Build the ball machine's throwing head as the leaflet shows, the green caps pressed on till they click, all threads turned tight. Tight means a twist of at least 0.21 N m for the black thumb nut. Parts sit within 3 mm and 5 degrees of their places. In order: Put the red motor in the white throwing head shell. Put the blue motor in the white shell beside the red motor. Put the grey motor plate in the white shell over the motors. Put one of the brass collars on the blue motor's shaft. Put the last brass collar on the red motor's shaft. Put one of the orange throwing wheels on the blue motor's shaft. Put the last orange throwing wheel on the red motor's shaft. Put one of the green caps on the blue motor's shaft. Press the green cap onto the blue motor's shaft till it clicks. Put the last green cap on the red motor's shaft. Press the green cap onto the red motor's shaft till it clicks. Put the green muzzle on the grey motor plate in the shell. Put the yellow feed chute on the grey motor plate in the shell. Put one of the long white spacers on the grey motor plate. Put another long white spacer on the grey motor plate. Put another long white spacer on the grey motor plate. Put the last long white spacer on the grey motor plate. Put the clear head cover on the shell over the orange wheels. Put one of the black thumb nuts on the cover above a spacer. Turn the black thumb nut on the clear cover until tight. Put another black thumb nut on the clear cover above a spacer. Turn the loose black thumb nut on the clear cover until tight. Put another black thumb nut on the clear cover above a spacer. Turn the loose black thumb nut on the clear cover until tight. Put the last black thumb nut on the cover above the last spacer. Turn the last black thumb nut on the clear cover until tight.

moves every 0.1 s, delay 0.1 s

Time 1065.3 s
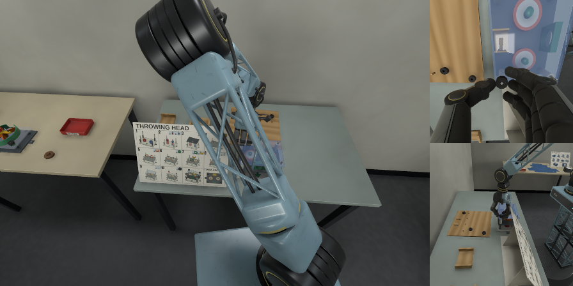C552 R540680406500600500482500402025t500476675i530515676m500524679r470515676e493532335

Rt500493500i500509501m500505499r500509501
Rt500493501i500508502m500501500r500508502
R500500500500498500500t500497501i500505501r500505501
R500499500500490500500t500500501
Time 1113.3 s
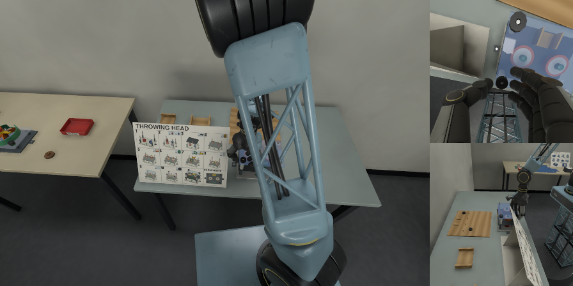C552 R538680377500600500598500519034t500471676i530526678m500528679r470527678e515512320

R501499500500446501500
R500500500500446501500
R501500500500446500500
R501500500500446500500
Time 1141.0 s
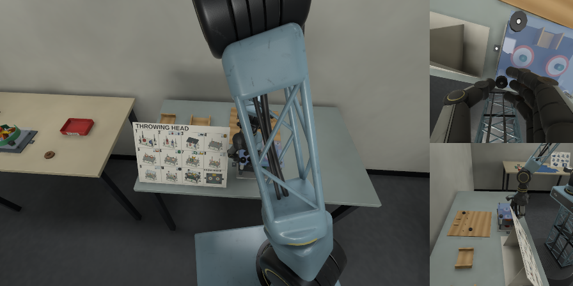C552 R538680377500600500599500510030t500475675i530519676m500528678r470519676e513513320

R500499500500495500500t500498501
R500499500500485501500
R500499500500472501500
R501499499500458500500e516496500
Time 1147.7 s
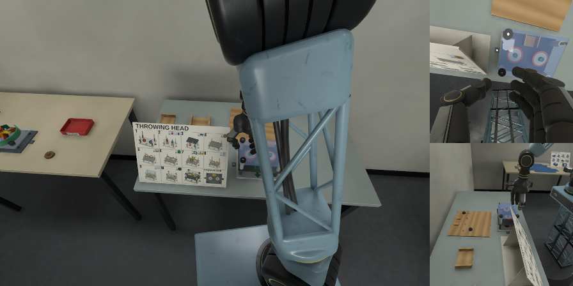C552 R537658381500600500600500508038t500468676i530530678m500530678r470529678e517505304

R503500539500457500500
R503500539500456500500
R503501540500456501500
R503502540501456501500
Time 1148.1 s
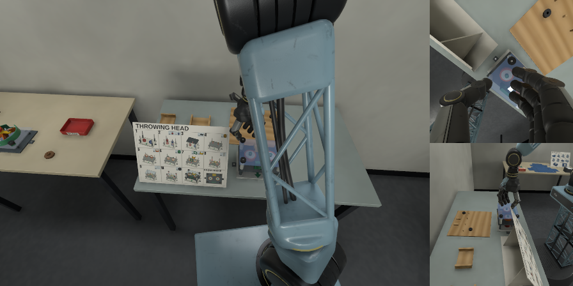C552 R538658397501600499576500565038t500468676i530530678m500530678r470529678e519509315

R503505540501456501500
R502509539501456501500
R503516540501456500500
R503523540501456500500e509522538
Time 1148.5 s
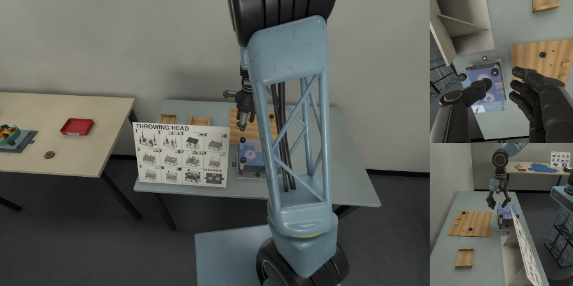C552 R540660414500600499521501598038t500468676i530530678m500530678r470529678e524514329

R503529539501456501500e511525541
R502536540501455501500
R503540542501453501500
R503542542501453500500
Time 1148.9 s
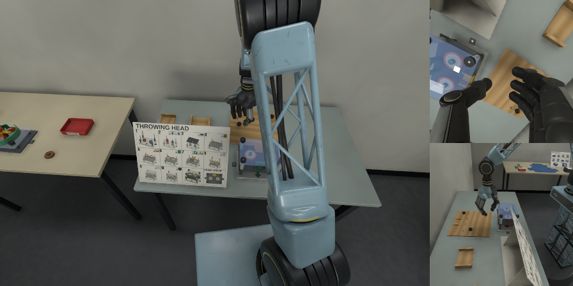C552 R541672431500600499458501591038t500468676i530530678m500530678r470529678e529525346

R503542541501453500500
R503542541501454501500
R503540539501457501500
R502535533501464501500
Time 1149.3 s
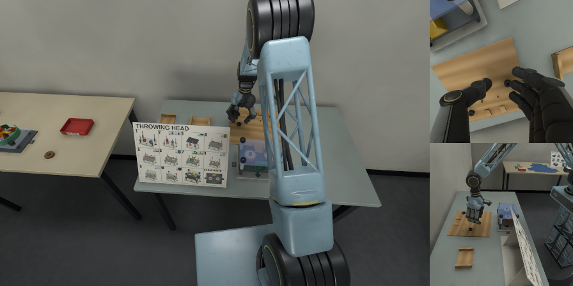C552 R542689449500600499410501543038t500468676i530530678m500530678r470529678e538541365

R501528524502473500500
R501522514502482500500
R500516507501490500500
R500510503
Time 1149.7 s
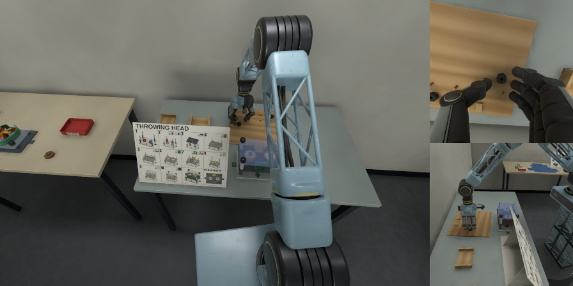C552 R543702459500600499400500502038t500468676i530530678m500530678r470529678e545554375

R500505501e497503501
R500501500501500500500e497500500
Re499499499
hold
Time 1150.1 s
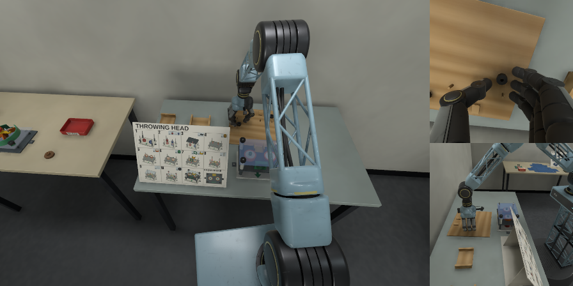C552 R543705460500600500400500499038t500468676i530530678m500530678r470529678e544556376

hold
hold
R501502500
R501505500
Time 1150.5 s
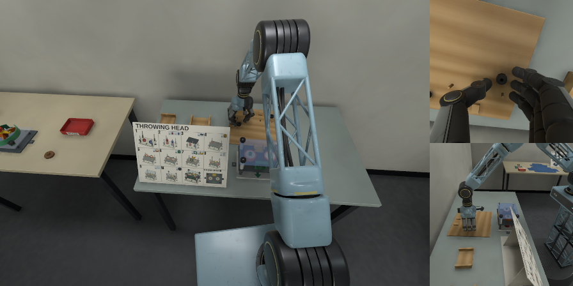C552 R543704460500600500400500499038t500468676i530530678m500530678r470529678e545556376

R501513500
R500518500
R500514500
R500505500
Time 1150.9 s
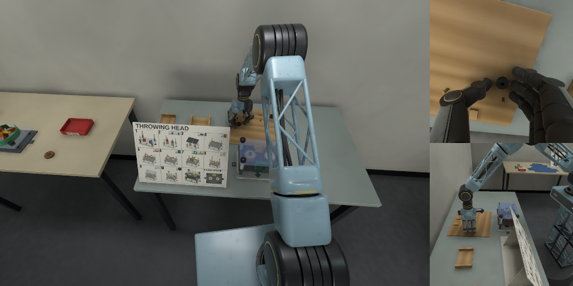C552 R544710460500600500400500499038t500468676i530530678m500529678r470529678e545559377

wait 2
R500501500t500501500i500499500m500499500r500499500
R500500500t500505500i500495500m500495500r500496500
Rt500508500i500492500m500492500r500492500
Rt500511500i500489500m500489500r500489500
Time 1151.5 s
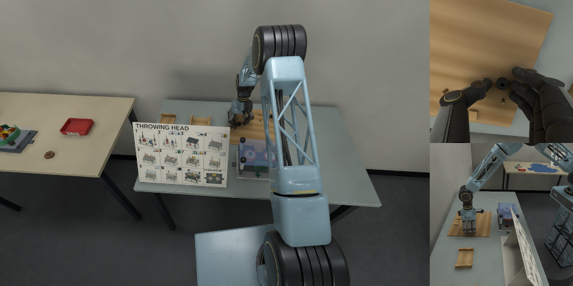C552 R544710460500600500400500499036t500469676i530529678m500528678r470528678e545560378

Rt500502500i500499500m500499500r500499500
Rt500505499i500498500m500498500r500499500
Rt500506498i500499499m500497499r500499499
hold
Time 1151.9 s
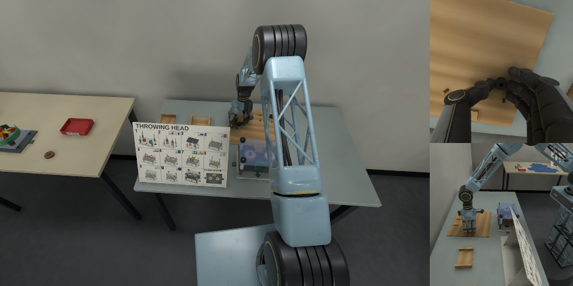C552 R544710460500600500400500499025t500475676i530523678m500523678r470522678e545559378

R500500500t500507498i500497499m500495499r500496499
R500499500
R500493500i500498500m500494499
R501486498500498500500i500498500m500493498
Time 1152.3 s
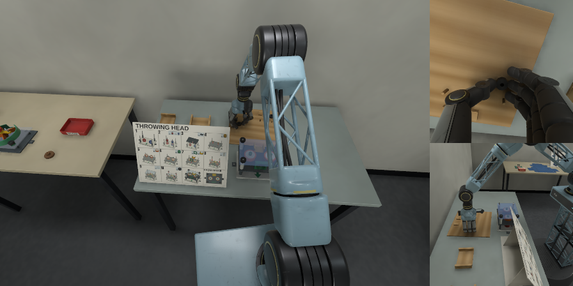C552 R543710460500600500400500499022t500478675i530520677m500523678r470519677e545559378

R506478491500491500500m500492498r500499500
R513475481500483501500
R521471471500473501500i500499500
R526470464499465501500e532464474
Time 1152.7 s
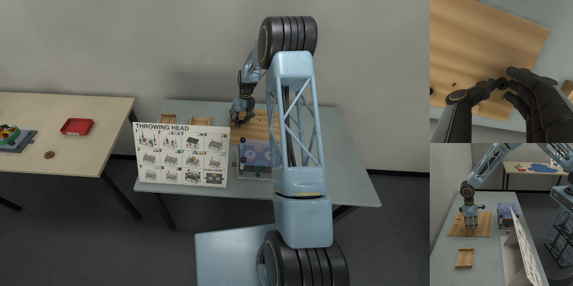C552 R546702456500600500401500486022t500478675i530518677m500524679r470518677e549552373

R528469460499461501500e534464470
R528470460499461501500
R528470459499461501500
R528470459498461500500
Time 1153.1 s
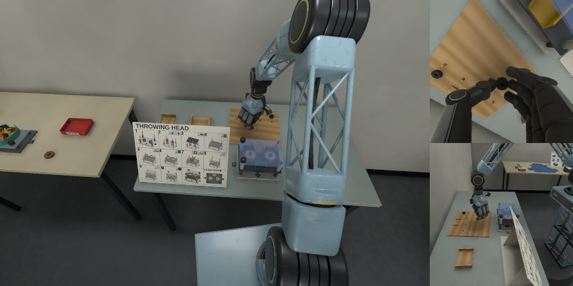C552 R558688438499600500427499432022t500478675i530517677m500524679r470518677e566533357

R529471459498460500500
R528474461498461500500
R521482470498471501500
R513491481498482500500
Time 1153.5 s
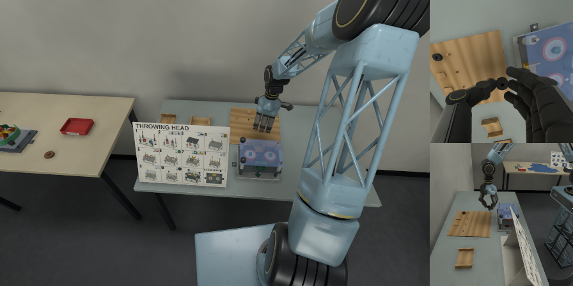C552 R569677423500600498469498405022t500478675i530517677m500524679r470518677e576525345

R508496488499488500500
R508496489499489500500m500491497r500499500
R509495488499489500500
R509496488499488500500
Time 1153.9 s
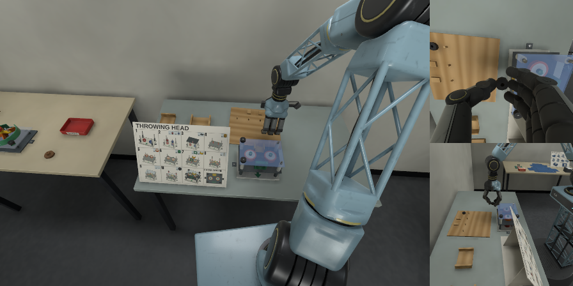C552 R573674416500600497491497400022t500478675i530517677m500524679r470517677e580521339

R508496488499488500500e522498488
R509497487499488500500e535502487
R510499487500488500500e540506486
R509501488500488501500e541508486
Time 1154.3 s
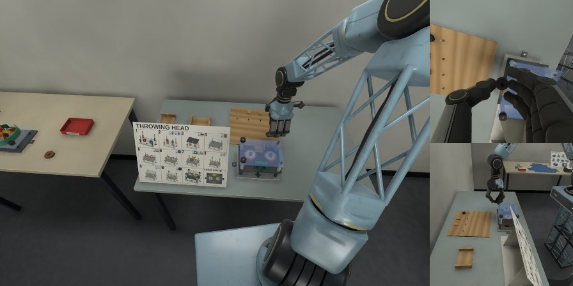C552 R577673411501600496508496400022t500478675i530517677m500523678r470517677e589521335

R508501487499488501500e542511486
R510502487499488500500e542514487
R509505488500488500500e540516489
R506507491500491500500e534516492
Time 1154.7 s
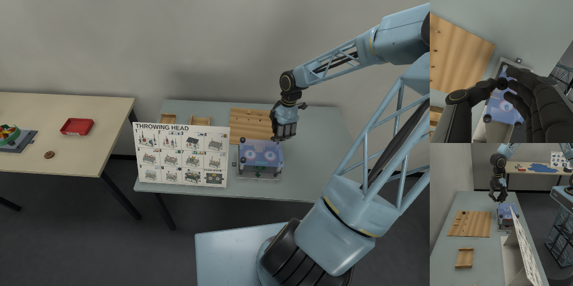C552 R580673406501600495526495404022t500478675i530517677m500523678r470517677e605525329

R503507495500495500500e523513497
R501505499e513509500
R499502500e506504501
hold
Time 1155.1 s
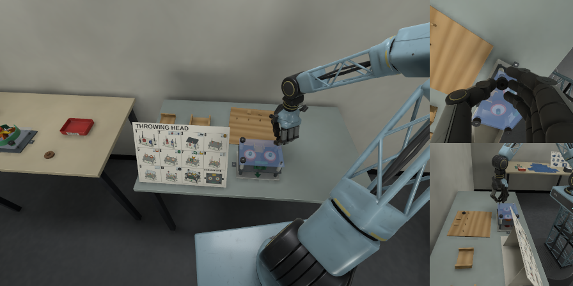C552 R582676403502600496535495406022t500478675i530517677m500523678r470517677e616530327

hold
hold
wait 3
R501500499e504502499
Re508505498
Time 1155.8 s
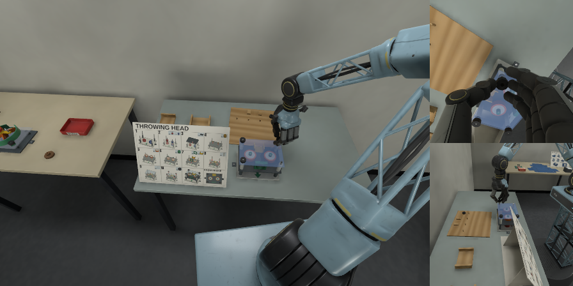C552 R582676403502600496535495406022t500478675i530517677m500523678r470517677e616531327

R501502499e510507499
R500503500e510508500
R500504500e510508501
R500504500e510509501
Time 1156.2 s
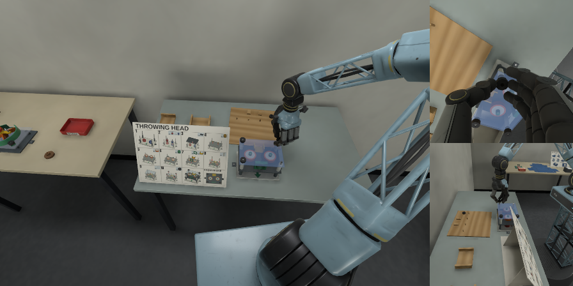C552 R582677403502600496535495406022t500478675i530517677m500523678r470517677e621534327

R500503500e510509500
R499503500e510508500
hold
hold
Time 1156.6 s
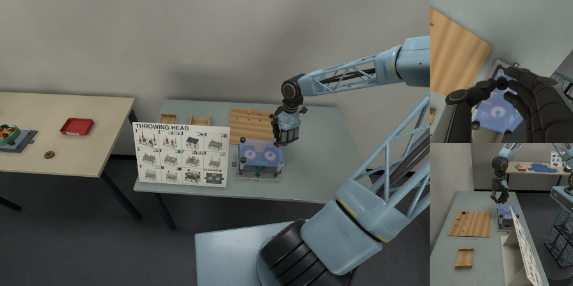C552 R582678403502600496535495406022t500478675i530517677m500523678r470517677e625537327

Rt500504499m500490497
hold
hold
R500502499502500501500t500508498i500498499m500489496r500498499
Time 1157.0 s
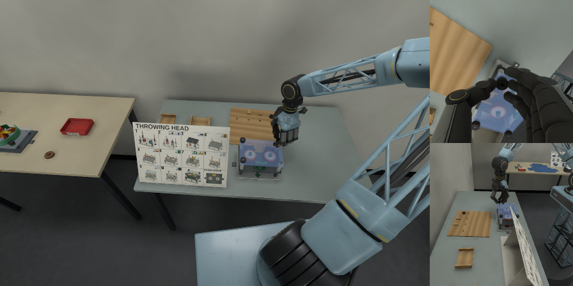C552 R582679403502600496535495406022t500478675i530517677m500523678r470517677e625537327

R500504499504500502500t500509497i500497499m500488496
R500505498504500502500
R500504499502502501500t500509497r500498500
R500502500500511500500r500499500
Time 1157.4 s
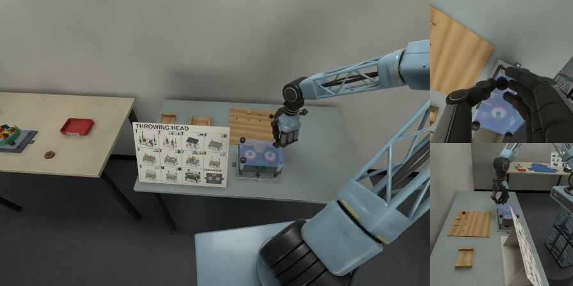C552 R582680403500600500535500406021t500478675i530515676m500523678r470515676e626537325

R500501500500522500500
R500501500500534500500t500508497
R500501500500543500500t500507498m500490497r500501500
R500501500500548500500i500501500
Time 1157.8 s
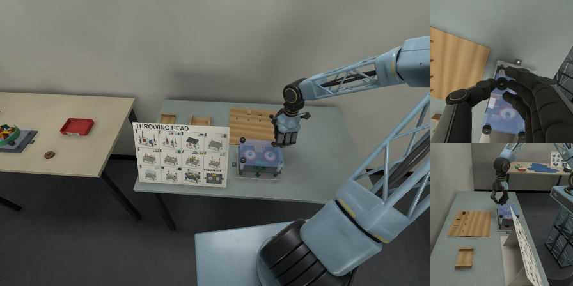C552 R582680403500600500506500400021t500478675i530515676m500522678r470514676e621534326

R500501500500550500500e475486505
R500501500500551500500
R500501500500551500500
R500501501499552500500
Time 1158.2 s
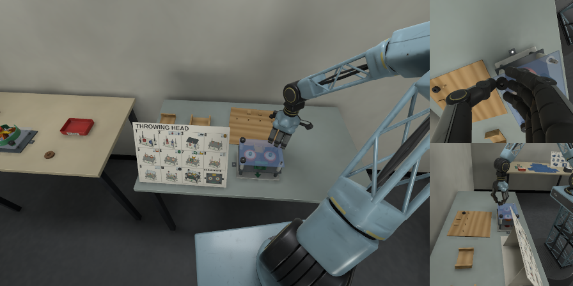C552 R583680403500600500439500421021t500478676i530516676m500523678r470515676e611528328

R500501501499553500500
R500501500500553500500
R500501500500552499500
R500501500500552499500e476493506
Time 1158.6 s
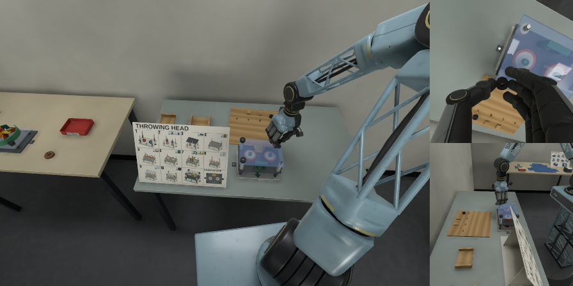C552 R583680403500600500400500494021t500478676i530516676m500523678r470515676e596522331

R500501501500552500500
R500501500500553500500
R500501501500553500500
R500501501500553500500
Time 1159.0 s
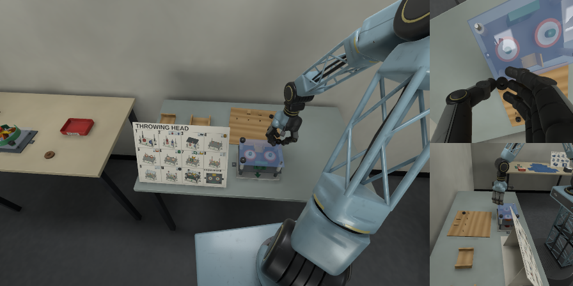C552 R583680402500600500424500565021t500478676i530516676m500523678r470515676e587519333

R500501500500554500500
R500501500499555500500
R500500500499555500500
R500501500500555500500
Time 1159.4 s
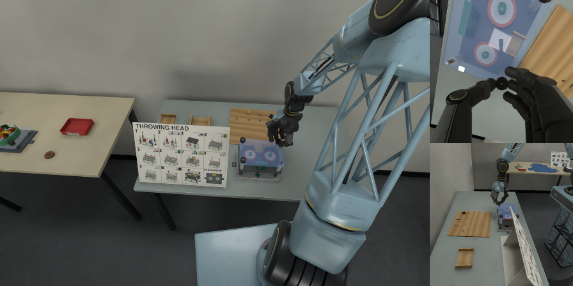C552 R583680402500600500482500598021t500478676i530516676m500522678r470515676e579518334

R500501500500554499500
R500500500499554499500
R500501500499555500500
R500501500500555500500
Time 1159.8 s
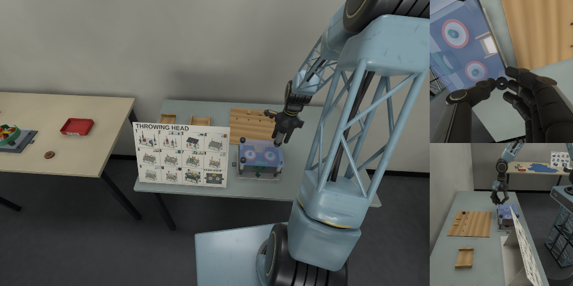C552 R583680402500600500558500582021t500478676i530516676m500522678r470515676e569517336

R500500500500554500500e479501505
R500500500500554499500
R500501500499554499500
R499501500499554500500
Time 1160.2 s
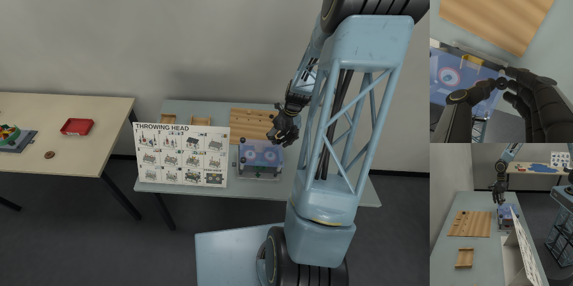C552 R582680402500600500599500515021t500477676i530516676m500522678r470515676e559517338

R499501500500554500500
R499500500500553500500e479504505
R499500500500552500500
R500501501499552500500
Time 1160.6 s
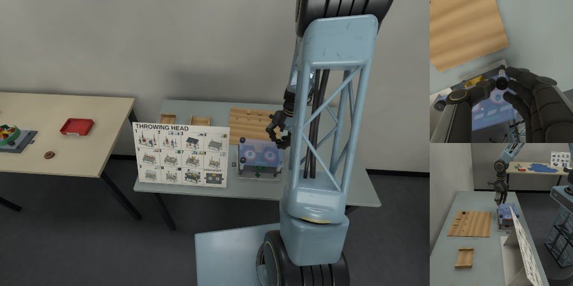C552 R582680403500600500574500433021t500478676i530516676m500522678r470515676e548519341

R500500501499552499500t500507498r500500501
R499501501500552499500
R499500500500551500500t500506498
R500500500500551500500t500505499i500501501m500491498r500501500e478508506
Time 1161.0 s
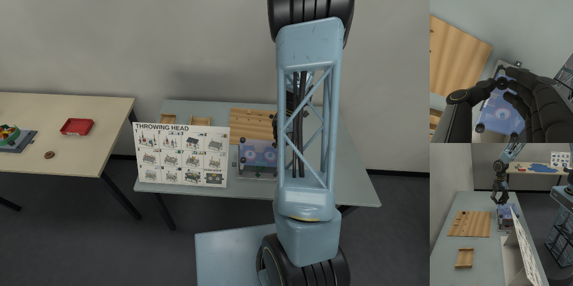C552 R582680403500600500517500401021t500478676i530516676m500523678r470515677e539521344

R500501501500552500500t500504499m500492498
R500501500500547499500e470513508
R500501500499539500500t500503499i500501500m500493498r500502500e459520511
R499501501499526500500t500502499i500501500m500494498e463520510
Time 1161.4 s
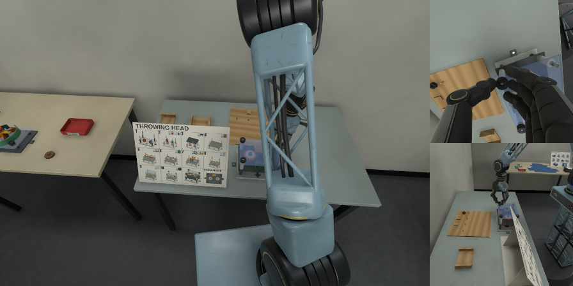C552 R582680403500600500446500416022t500478676i530517677m500523678r470516677e528525347

Ri500502501r500502501
R500501501500502500500
Rt500506498i500499500m500493498r500499500
Rm500492498
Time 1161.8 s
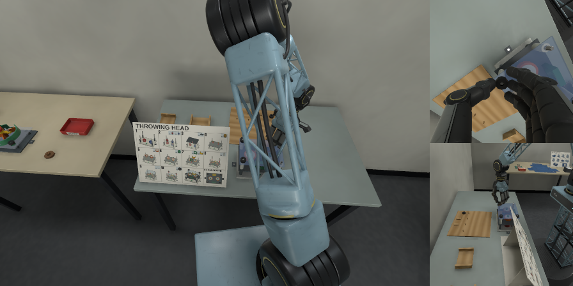C552 R582680403500600500428500431022t500477676i530518678m500523678r470518677e519530349

Rt500506498
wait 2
Rt500503499m500496499
Rt500499500m500499500
Ri500501500m500501500r500501500
Rt500499500
Rt500499500i500502500m500501500r500502500
R500500500t500498500i500503500m500501500r500502500
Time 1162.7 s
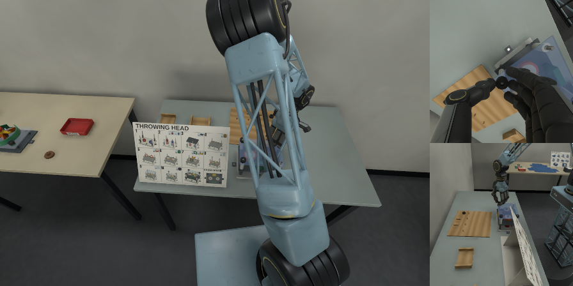C552 R582680403500600500428500430025t500476676i530518677m500525678r470518677e519530349

Rt500495500i500506500m500505500r500506500
Rt500495500i500508501m500505500r500507501
Rm500504500r500507501
Rm500500499
Ri500502500m500498500
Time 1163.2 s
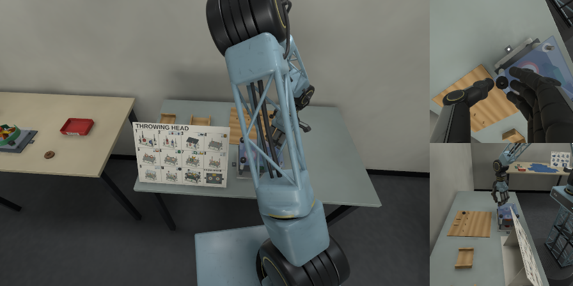C552 R582680403500600500428500430034t500472676i530525678m500529679r470524678e519530349

hold
R500500499500494500500r500501500e496501500
R500499499500484500500m500499500
R500498500500471500500
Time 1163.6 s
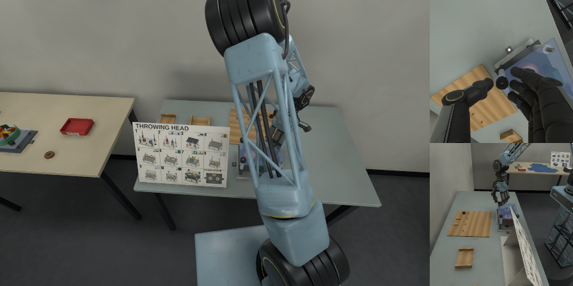C552 R582680403500600500436500423033t500471676i530527678m500527678r470527678e519530349

R500498500501459500500
R500498500501452500500
R499499499500450500500
R499499499500449500500
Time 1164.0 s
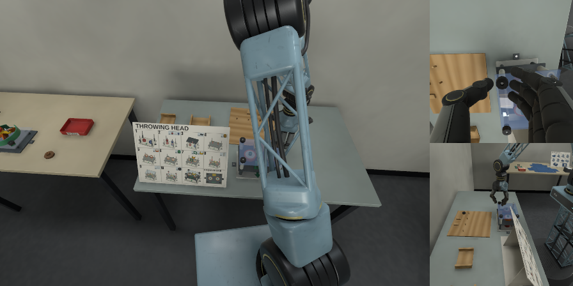C552 R582679403500600500487500401033t500471676i530527678m500527678r470527678e526526347

R500500499500448500500
R500499499500448501500
R500500500500448501500
R500500500500448500500
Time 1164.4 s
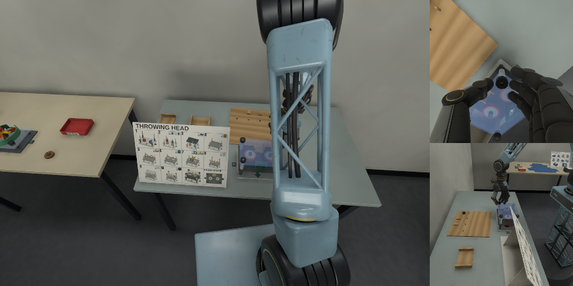C552 R582679403500600500567500425033t500471676i530527678m500527678r470527678e539521343

R500500499500448500500
R500499499500448501500
R501500499500449501500
R501500500501449501500
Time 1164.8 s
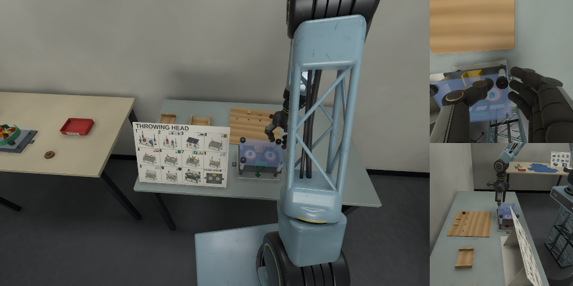C552 R582679402500600500599500483033t500471676i530527678m500527678r470527678e547519341

R500500499501448500500
R501499499500447500500
R501500500500447500500
R501500501500446501500
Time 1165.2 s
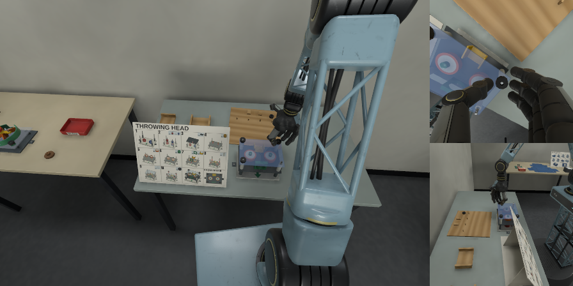C552 R582680402501600500577499564033t500471676i530527678m500527678r470527678e558517338

R501500500500446501500
R501499500500446500500
R500500500500446500500
R500500500500446500500
